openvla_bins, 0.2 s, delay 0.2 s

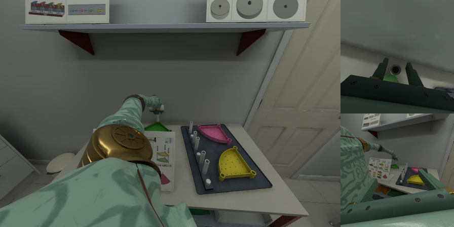R 345 276 41, -40 -42 81, 90 -36 26, 110. L -106 -10 971, -2 31 95, 100 2 2, 48. Base. Head 66 32. Camera 638, 0 -85 -53

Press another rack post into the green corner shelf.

128 128 128 128 128 128 255 153 120 109 120 136 134 112 128 128 128 128 128
